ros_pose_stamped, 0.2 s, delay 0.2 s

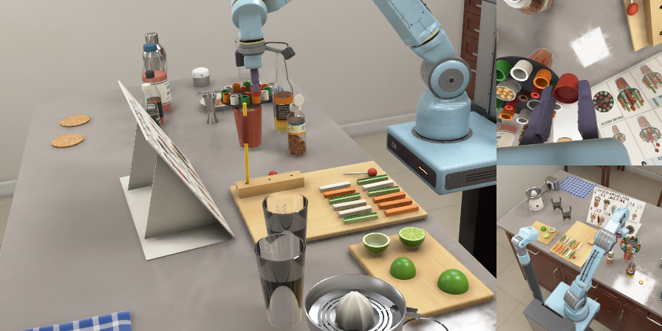R 600 18 212, 1 6 -100, 28 96 6, 28. Base. Camera 930 1490 714, -18 -89 -43, -97 23 -8
pose: {position: {x: 0.6003, y: 0.0182, z: 0.2123}, orientation: {x: -0.140, y: -0.990, z: -0.029, w: 0.001}}
gripper: {position: 0.0283}
base: {forward: 0.0000, left: 0.0000, turn_left: 0.000}

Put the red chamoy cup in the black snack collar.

pose: {position: {x: 0.6307, y: -0.0659, z: 0.2127}, orientation: {x: -0.132, y: -0.991, z: -0.006, w: 0.002}}
gripper: {position: 0.0223}
base: {forward: 0.0000, left: -0.0001, turn_left: 0.000}
